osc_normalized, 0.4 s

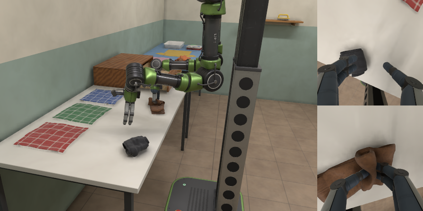R 380 -178 29, 0 -24 -97, 4 -97 24, 2, tips 0 -8 141, 12 11 144, -12 11 144. L 396 332 136, 13 5 -99, 36 -93 0, 59, tips 0 39 146, 12 -38 147, -12 -38 146. Base. Camera 30 1386 642, 19 -91 -37, -98 -22 3

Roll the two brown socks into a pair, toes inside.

[0.010, -0.025, 0.159, 0.180, 0.003, -0.041, 1.00, 0.000, 0.000, 0.000, 0.000, -0.009, -0.008, 0.000, 0.000, 0.000, 0.000, 0.000, 0.000, 0.000, 0.000, 0.000, 0.06, 0.000, 0.000, 0.000, 0.000, 0.000, 0.000, 0.000, 0.000, 0.000, 0.000, 0.000, 0.000]
